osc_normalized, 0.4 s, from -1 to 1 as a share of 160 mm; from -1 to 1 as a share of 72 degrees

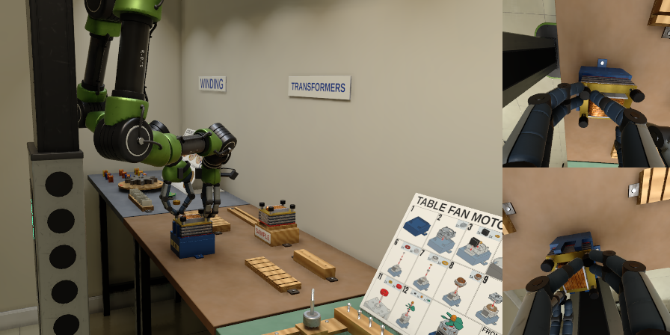R 304 -29 950, -6 -2 -100, -7 -100 2, 8, tips 0 -13 145, 12 13 146, -12 11 146. L 226 33 950, -2 -4 -100, 100 -3 -2, 8, tips 0 13 145, 12 -12 146, -12 -11 146. Base. Camera -216 -1375 1340, 44 88 -17, 90 -44 2

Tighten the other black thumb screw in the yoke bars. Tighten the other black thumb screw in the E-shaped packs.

[0.006, -0.002, 0.000, 0.001, -0.006, -0.376, 1.00, 0.000, -0.009, 0.006, 0.000, 0.007, 0.002, 0.000, 0.009, 0.006, -0.003, -0.005, 0.000, -0.004, -0.001, -0.381, 1.00, 0.000, 0.013, 0.009, 0.000, 0.000, 0.000, 0.000, -0.007, 0.003, 0.000, 0.000, 0.000]
